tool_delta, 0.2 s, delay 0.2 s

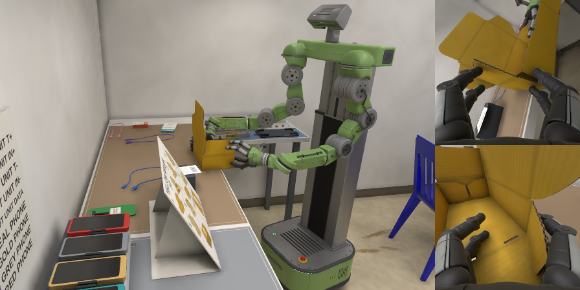R -69 635 1629, -25 25 -93, -97 -1 26, 77, tips 18 -46 147, 18 47 147, -18 47 146, -18 -43 147. L 84 577 1417, -87 4 49, 25 90 36, 86, tips 19 51 147, 18 -51 147, -18 -50 147, -18 49 146. Base. Camera 1464, 1 35 93, 100 -3 0

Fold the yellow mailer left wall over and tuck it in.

R481495505500497496497t500500500i500497500m500496500r500491501 L507500516476511520463t500486500i500520499m500519499r500481499 B500500500
